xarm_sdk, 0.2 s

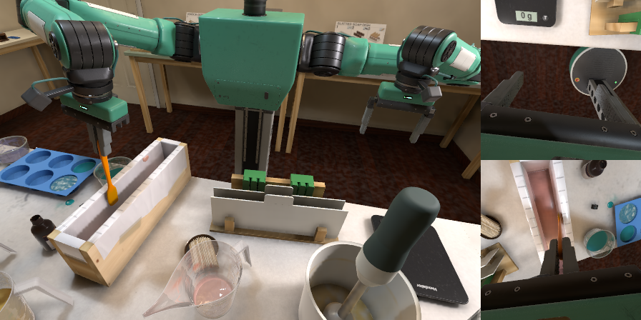R 614 -215 271, 3 -17 -98, -11 -98 17, 6. L 348 417 252, 0 0 -100, -10 -99 0, 110. Base. Camera 971 159 582, -77 -16 -61, -22 98 2
right.set_servo_cartesian([613.6, -214.6, 270.7, 170.2, -2.8, -5.7])
right.set_gripper_position(50)
left.set_servo_cartesian([348.2, 417.5, 251.8, 179.8, 0.0, -6.0])
left.set_gripper_position(850)
base.move(0.0, 0.0, 0.0)

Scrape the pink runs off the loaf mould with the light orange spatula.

right.set_servo_cartesian([565.3, -210.6, 273.5, 169.0, -1.8, -5.8])
right.set_gripper_position(0)
left.set_servo_cartesian([348.0, 417.4, 251.9, 179.9, 0.0, -6.0])
base.move(0.1, -0.1, 0.0)
